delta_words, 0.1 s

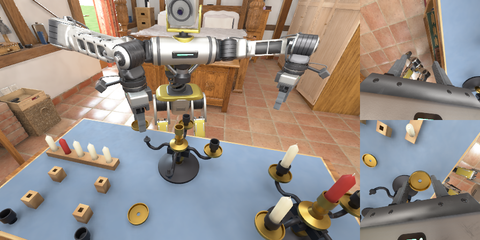R -125 325 433, 0 100 0, -43 -1 90, 55. L 395 323 569, 0 100 0, -67 0 -74, 67. Base. Camera 488, 1 59 81, 100 -1 0

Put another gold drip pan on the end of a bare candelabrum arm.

R right 4 up 3 near 3 tipaway 0 close 10 L right 0 B500500500
